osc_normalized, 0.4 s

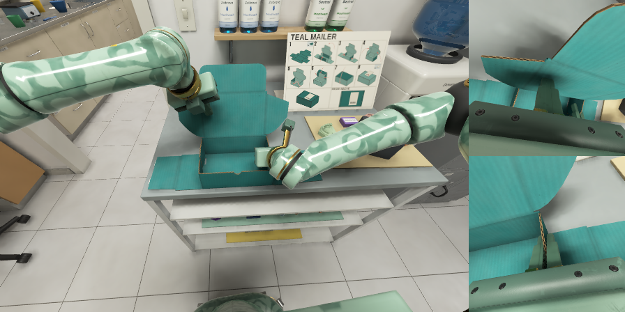R 540 -168 47, 78 -6 -62, -8 -100 0, 3. L 611 7 169, 46 -28 -84, -6 -96 29, 0. Base. Head -8 50. Camera 191 -10 455, 64 -9 -76, -14 -99 0

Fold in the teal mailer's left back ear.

[0.000, 0.000, 0.000, 0.000, 0.000, 0.000, 0.92, -0.087, 0.034, -0.015, -0.023, 0.023, -0.007, 1.00, 0.000, 0.000, 0.000, 0.000, 0.000]
